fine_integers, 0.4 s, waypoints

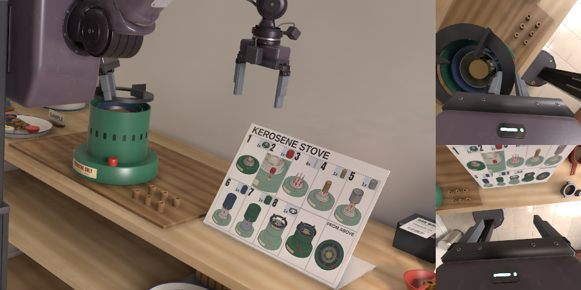R 389 -363 400, 0 0 -100, 0 -100 0, 110. L 392 173 270, 13 -23 -96, -86 -51 1, 27. Base. Camera -718 -1236 703, 72 63 -29, 68 -72 12
38930,-36253,39989,-31402,-12,30,11000,39216,17333,27030,25944,-14715,3419,2689,0,0,0

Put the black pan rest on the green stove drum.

39056,-36384,39904,-31397,-9,48,11000,39094,17507,26803,26055,-14824,3527,0,-5,9,-2
